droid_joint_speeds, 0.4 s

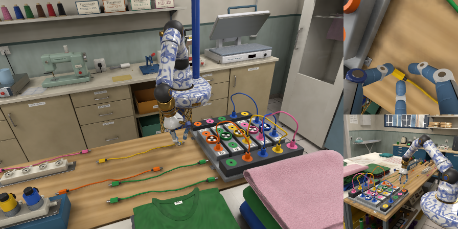R joints 22 46 -5 89 20 54 50, 531 -167 49, 0 24 -97, 0 -97 -24, 29, tips 0 -23 147, 20 12 146, -20 11 146. Torso joints 586. Base. Camera 1278 -381 612, -85 21 -48, 27 96 -7

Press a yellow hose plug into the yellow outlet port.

[0.04, -0.02, 0.02, 0.21, 0.04, -0.18, -0.08, 0.79, 0.000, 0.000, 0.000, 0.000, 0.000, 0.000, 0.000, 0.000, 0.000, 0.000, 0.000, 0.000, 0.000]
